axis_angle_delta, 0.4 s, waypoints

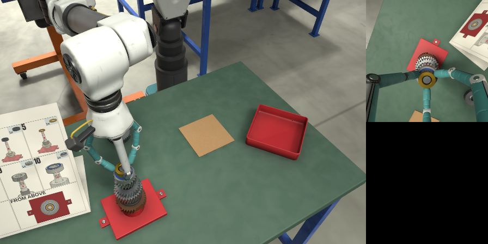R 724 -454 192, 0 0 -100, -100 3 0, 32, tips 0 -22 199, 20 11 199, -19 11 199. Base. Camera 1122 -508 765, -59 30 -75, 46 89 -1

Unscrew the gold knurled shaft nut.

position: 0.0 0.0 0.0; rotation: 0.35 0.35 -0.87 0.4; gripper: 3.5; thumb: 0.0 0.0 0.0; index: 0.2 0.1 0.0; middle: -0.2 0.2 0.0
base: 0.0 0.0 0.0
